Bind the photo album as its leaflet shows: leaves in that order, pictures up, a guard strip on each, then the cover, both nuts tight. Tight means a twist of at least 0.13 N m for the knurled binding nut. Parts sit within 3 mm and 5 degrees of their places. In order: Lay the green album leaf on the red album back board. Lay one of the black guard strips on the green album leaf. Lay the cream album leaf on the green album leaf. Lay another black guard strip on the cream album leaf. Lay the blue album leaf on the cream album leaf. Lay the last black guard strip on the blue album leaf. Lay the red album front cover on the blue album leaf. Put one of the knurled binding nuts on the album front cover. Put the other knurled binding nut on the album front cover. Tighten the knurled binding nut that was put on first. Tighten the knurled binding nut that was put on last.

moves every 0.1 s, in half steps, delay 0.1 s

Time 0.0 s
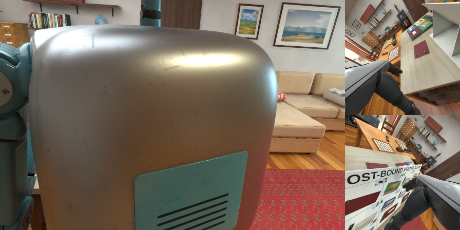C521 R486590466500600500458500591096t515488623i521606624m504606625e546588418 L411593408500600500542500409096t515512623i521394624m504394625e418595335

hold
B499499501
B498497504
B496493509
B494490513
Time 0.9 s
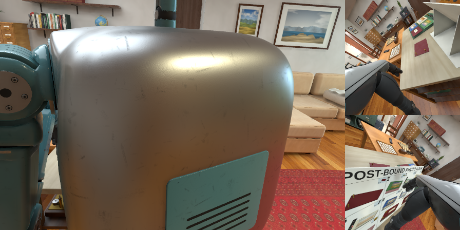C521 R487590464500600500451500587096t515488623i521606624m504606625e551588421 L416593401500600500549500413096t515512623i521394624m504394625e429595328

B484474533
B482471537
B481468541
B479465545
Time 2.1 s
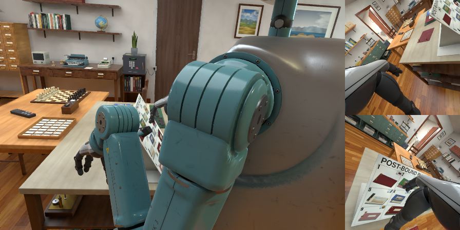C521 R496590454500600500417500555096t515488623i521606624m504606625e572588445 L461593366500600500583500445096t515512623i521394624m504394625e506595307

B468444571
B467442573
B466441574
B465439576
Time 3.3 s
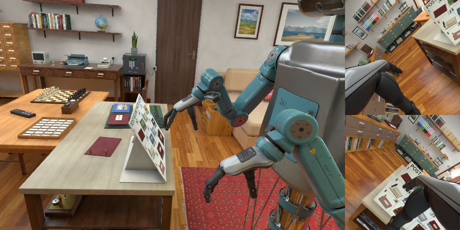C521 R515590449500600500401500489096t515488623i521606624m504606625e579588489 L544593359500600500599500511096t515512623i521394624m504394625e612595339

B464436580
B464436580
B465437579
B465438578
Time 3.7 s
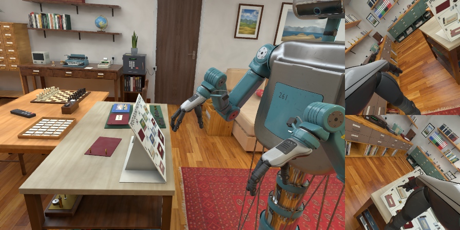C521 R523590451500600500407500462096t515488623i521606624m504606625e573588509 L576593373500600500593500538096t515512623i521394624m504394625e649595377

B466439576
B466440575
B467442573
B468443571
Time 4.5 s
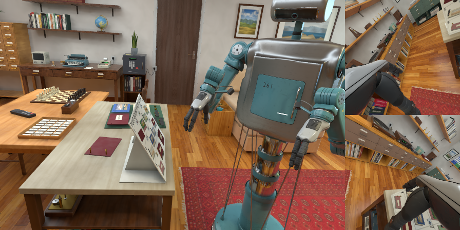C521 R532590458500600500431500428096t515488623i521606624m504606625e556588530 L613593408500600500569500572096t515512623i521394624m504394625e677595437

B473454559
B474456556
B476459552
B477462549
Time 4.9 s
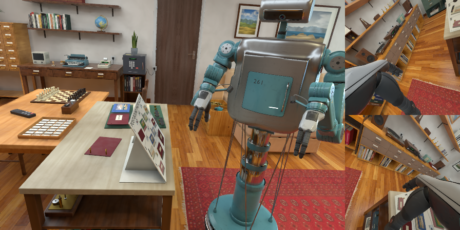C521 R535590462500600500445500417096t515488623i521606624m504606625e545588537 L623593427500600500555500583096t515512623i521394624m504394625e682595468

B478464546
B480467542
B482470538
B484473534
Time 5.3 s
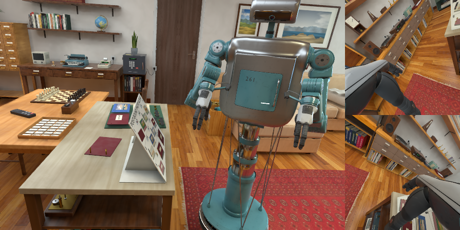C521 R537590466500600500457500410096t515488623i521606624m504606625e537588542 L629593443500600500543500590096t515512623i521394624m504394625e682595493

B485476531
B487480527
B489483522
B491486518
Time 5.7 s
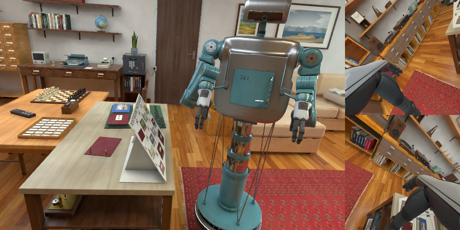C521 R538590468500600500465500406096t515488623i521606624m504606625e530588544 L632593454500600500535500594096t515512623i521394624m504394625e679595509

B493489514
B495493510
B497496505
hold
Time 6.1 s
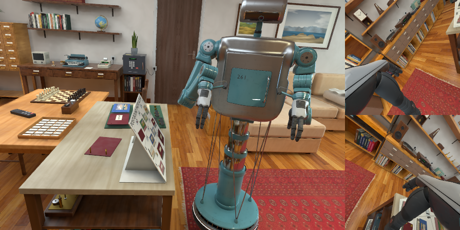C521 R539590469500600500469500405096t515488623i521606624m504606625e527588545 L633593459500600500531500595096t515512623i521394624m504394625e678595517

hold
hold
Rt500498499i500503498m500501499
Rt500491496i500511495m500507497
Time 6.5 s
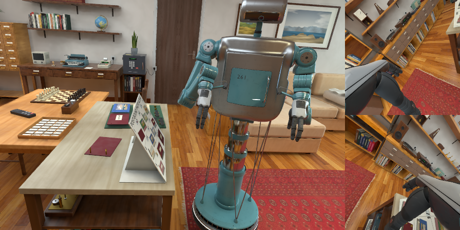C521 R539590469500600500469500405096t515488623i521606624m504606625e527588545 L633593459500600500531500595096t515512623i521394624m504394625e678595517

Rt498484491i500517490m500515491
Rt500481488i500521485m500517489
Rt503484487i500516487m500516487
Ri500509491m500511491
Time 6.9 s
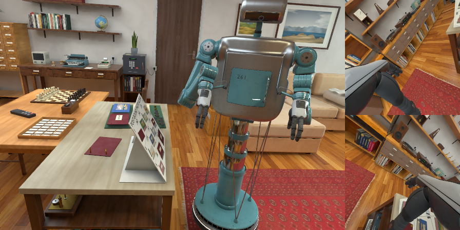C521 R539590469500600500469500405096t515467611i521626612m504625613e527588545 L633593459500600500531500595096t515512623i521394624m504394625e678595517

Rt501496495i500504495
Rt497499498
Rt498501501i500496503m500498502
R487498506t499507507i500495505m500494505
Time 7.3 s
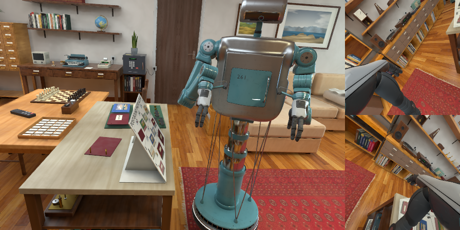C521 R539590469500600500469500405096t515464606i521629607m504630608e527588545 L633593459500600500531500595096t515512623i521394624m504394625e678595517

R468496513t500510508i500495504
R442492523500502500500t500504504i500494505m500494505
R421488532500504500500t500502501i500495504m500495504
R409486540500504500500m500496503
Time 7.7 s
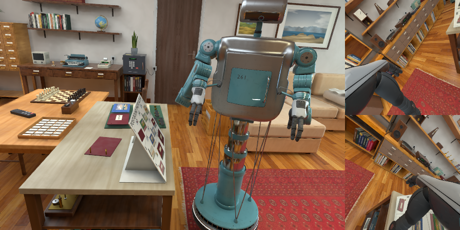C521 R530589472500600500468500405096t515471613i521622614m504623615e524588548 L633593459500600500531500595096t515512623i521394624m504394625e678595517

R405484544500504500500t500501501i500498501
R402484546500506500500t500502501
R403484548500506500500t500502501
R407486552501508501500i500497501m500498500
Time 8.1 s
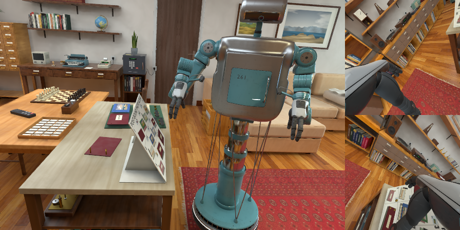C521 R510585482500600499465500406096t515473614i521619616m504620617e515585557 L633593459500600500531500595096t515512623i521394624m504394625e678595517

R408486557501510501500t500499500i501500500m501500500
R409486561500510500500t500500501i500501500m500501500
R412486564500512500500m500501500
R416488568501514501500t500501500
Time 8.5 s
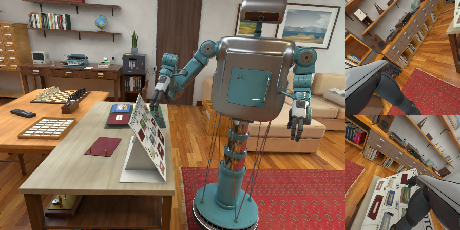C521 R488582495500600499458499409096t515473615i521620616m504620617e507581571 L633593459500600500531500595096t515512623i521394624m504394625e678595517

R420488573501516501500
R426488579501518501500e500494538
R431490582500518500500
R435490586500520500500
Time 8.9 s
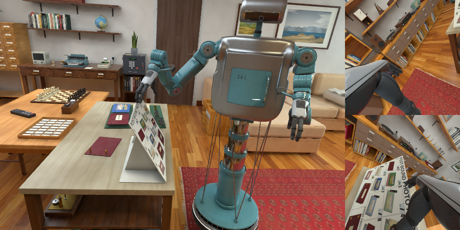C521 R472579512500600499447499415096t515474615i521620616m504620617e507580580 L633593459500600500531500595096t515512623i521394624m504394625e678595517

R439492591503522500500e502490547
R446492595503526500500e503484560
R453492597501526501500e510488556
R460492599501528501500e518496543
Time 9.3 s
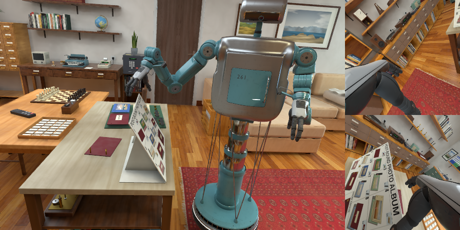C521 R460577531500600499433499426096t515474615i521620616m504620617e509578591 L633593459500600500531500595096t515512623i521394624m504394625e678595517

R468494602500530500500e522492553
R474496605500530500500e526490558
R479496608501532501500
R488498608503532500500e536492551
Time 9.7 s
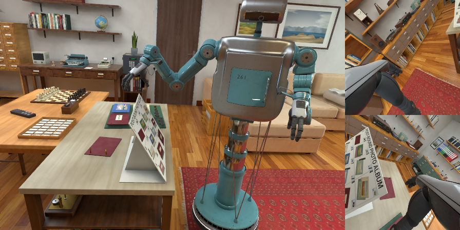C521 R454577551500600499420499440096t515474615i521620616m504620617e512577599 L633593459500600500531500595096t515512623i521394624m504394625e678595517

R494498606503534500500e537490553
R499498609501534501500e541498542
R505500609500534500500
R508500604501534499500e542500532
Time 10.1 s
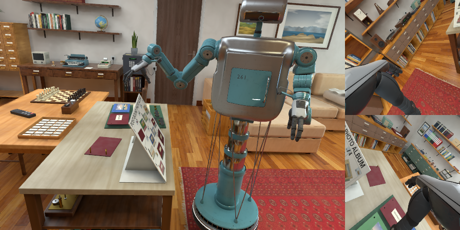C521 R453576574499600499408499461096t515474615i521620616m504620617e521576609 L633593459500600500531500595096t515512623i521394624m504394625e678595517

R511502598501532499500e545488543
R510500580501526501500e538488536
R507500556501518501500
R504500529500510500500
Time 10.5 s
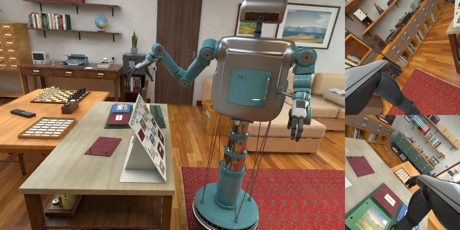C521 R455576592499600499402499481096t515474615i521620616m504620617e529575616 L633593459500600500531500595096t515512623i521394624m504394625e678595517

R501502510501504499500
hold
hold
hold
R500504500 L500504500
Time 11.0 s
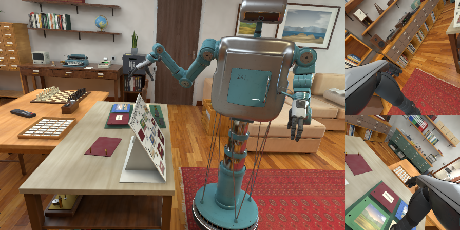C521 R455576595499600500401499484096t515474615i521620616m504620617e531575617 L633593459500600500531500595096t515512623i521394624m504394625e678595517

R500512500e500510500 L499514499e497514503
R500524500e500522500 L499528499e494528500
R499536499e501534499 L500542497501500499500e494538497
R499544499e503540497 L500552497504500499500e499542499
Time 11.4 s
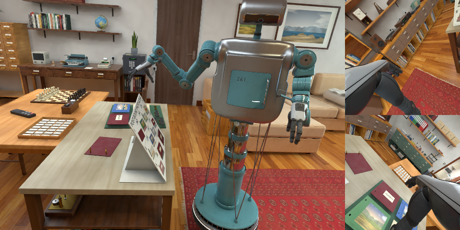C521 R455580595499600500401499484096t515474615i521620616m504620617e531577617 L632597459500600500531500595096t515512623i521394624m504394625e677598518

R500552500e507544496 L500562497504500499500e503544506
R500554500e509544495 L499564499504500499500e504544507
R500548500e507540496 L499558499e503544503
R500542500e503538497 L499552499501500499500e499544499
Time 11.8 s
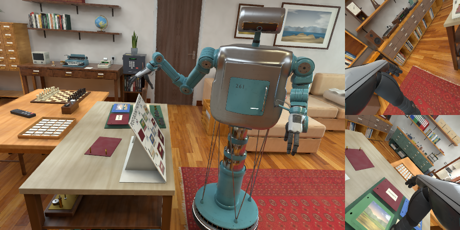C521 R455591595500600500401500484096t515474615i521620616m504620617e533586616 L632610458501600503531496595096t515512623i521394624m504394625e677607518

R500542500e503540497 L500552497504500499500e497544497
R500540500e502538496 L500548497e497544494
R500540500e502538496 L500550497503500500500e499544496
R500544500e503538497 L499554499504500499500e500544497
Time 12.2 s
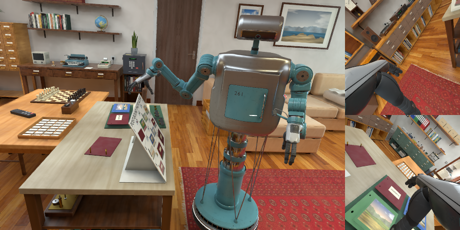C521 R455600595499600500401499484096t515474615i521620616m504620617e533594615 L632621458502600506531494595096t515512623i521394624m504394625e677617518

R500546500e504538496 L499556499e500544500
R500544500e504538496 L499556499503500497500e500544500
R500540500e502536496 L499552499504500499500e497544497
R500540500e503536497 L500552497504500499500e499544496
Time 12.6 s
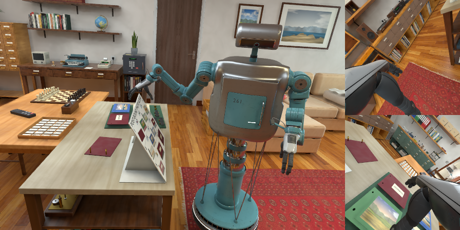C521 R455609595500600500401500484096t515474615i521620616m504620617e534603615 L632633458503600508531491595096t515512623i521394624m504394625e677626518

R501544499e504538496 L500556497504500499500e500544497
R501542499e504536496 L499556499504500499500e499544496
R500542500e504536496 L499556499504500499500e497544497
R499544501e506536497 L499556499504500499500e497544497
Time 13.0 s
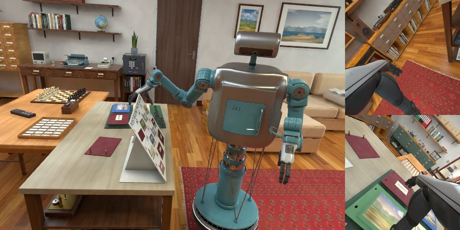C521 R455618594499600500401499484096t515474615i521620616m504620617e535611614 L632645457504599512531488594096t515512623i521394624m504394625e677635517

R500546500e507534496 L500558497506500497500e499544499
R500540500e507530499 L500554497e499542496
R501532501e504526502 L500542500504500499500e496544490
R501522501e503518503 L500528500e495536488
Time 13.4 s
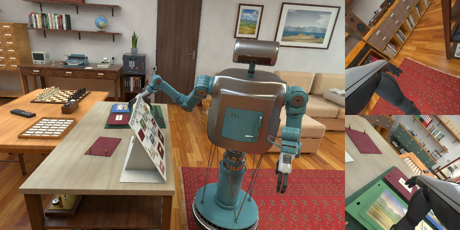C521 R455627595499600500401499484096t515474615i521620616m504620617e537619613 L632657457505599515531484594096t515512623i521394624m504394625e677647516

Re504506504 L500514500
L500504500
hold
R500504500
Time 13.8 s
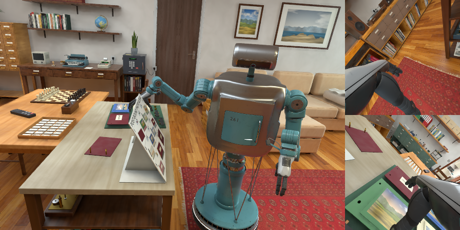C521 R455628595499600500401499484096t515474615i521620616m504620617e537620614 L632658457505599516531484594096t515512623i521394624m504394625e676649515

hold
hold
R500512500
R500524500
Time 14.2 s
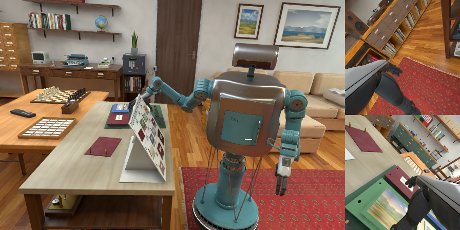C521 R455630595499600500401499484096t515474615i521620616m504620617e538620614 L632659457505599516531483594096t515512623i521394624m504394625e676649515

R501530501
R501526501
R500516500
R500508500
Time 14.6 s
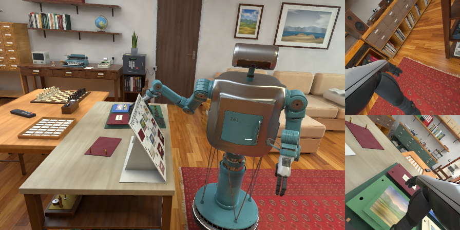C521 R456634595499600500401499484096t515474615i521620616m504620617e540622613 L632659457505599516531483594096t515512623i521394624m504394625e676649515

hold
hold
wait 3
R500508492
R502518482500502500500
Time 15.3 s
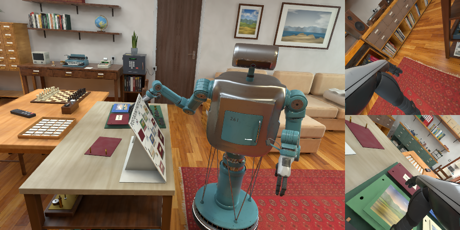C521 R456635595499600500401499484096t515474615i521620616m504620617e540622612 L632659457505599516531483594096t515512623i521394624m504394625e676649515

R503526473
R503528473500502500500
R502526482
R503522492
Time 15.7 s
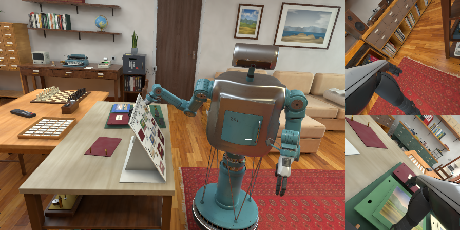C521 R456640590500600500401500486096t515474615i521620616m504620617e541625610 L632659457505599516531483594096t515512623i521394624m504394625e676649515

R504514499
R507506502
R507502502
R503502506
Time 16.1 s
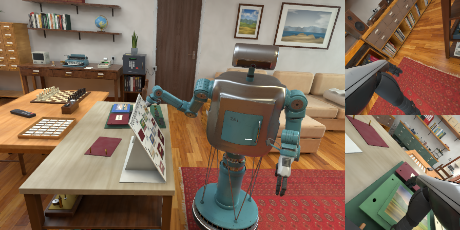C521 R457643589500600500401500486096t515474615i521620616m504620617e543627609 L632659457505599516531483594096t515512623i521394624m504394625e676649515

R493502525
R487500545
R490500536
R495500515
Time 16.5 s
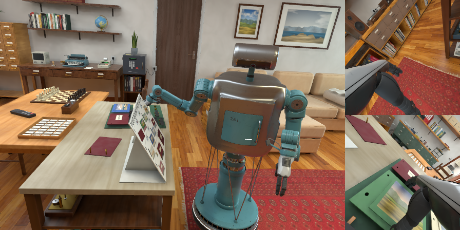C521 R456643595500600500401500486096t515474615i521620616m504620617e543625610 L632659457505599516531483594096t515512623i521394624m504394625e676649515

R499506501
R500510500
R500514500
R500512500
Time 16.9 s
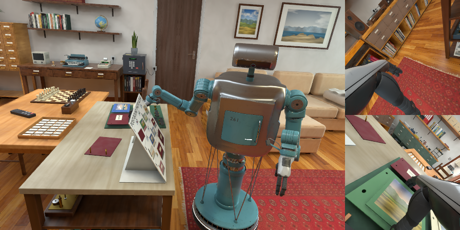C521 R455644596500600500401500486096t515474615i521620616m504620617e544626610 L632659457505599516531483594096t515512623i521394624m504394625e676649515

R500508500
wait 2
Ri500498501m500497502
Rm500495504
hold
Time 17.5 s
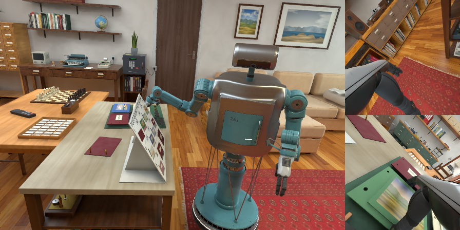C521 R455645596499600500401499486096t515474615i521620616m504620617e544626610 L632659457505599516531483594096t515512623i521394624m504394625e676649515

Ri500499500m500494503
Rm500492504
hold
R501502501i500501500m500492504
R501502501t500503501i500499500m500496500
R503500500500502497500t500506503i500496501m500495500
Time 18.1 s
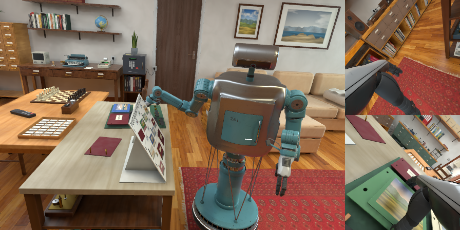C521 R455645596498600500401498486096t515474615i521619616m504618621e544626610 L632659457505599516531483594096t515512623i521394624m504394625e676649515

R503492500t500509504i500494502m500494500
R500482500m500495501
R499470499
R500462500i500496502
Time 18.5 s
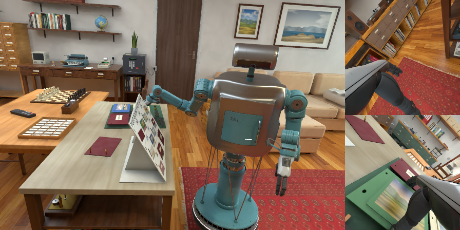C521 R455641596499600500401499486096t516477616i521617616m504615620e543625611 L632659457505599516531483594096t515512623i521394624m504394625e676649515

R500464500
R500472500t499505503m500495502
R500486500
R500494500
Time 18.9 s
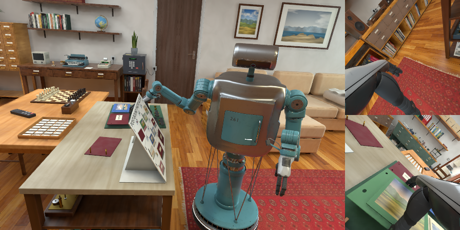C521 R455636596499600500401499486096t516477617i521617616m504615620e541622612 L632659457505599516531483594096t515512623i521394624m504394625e676649515

hold
R500500500
hold
B501496501
B503485503
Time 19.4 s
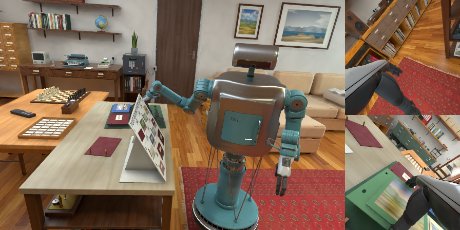C521 R455635596499600500401499486096t515476617i521617616m504615621e541622613 L632659457505599516531483594096t515512623i521394624m504394625e676649515

B507471505
B511458507
B513450509
B513447510
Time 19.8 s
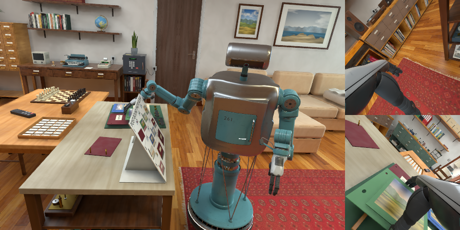C521 R443635595499600500401499485096t515476617i521617616m504615621e529622612 L622659458505599516530483594096t515512623i521394624m504394625e665649517

Rt500506502 B512451509
B511460507
B508472505
B503487502
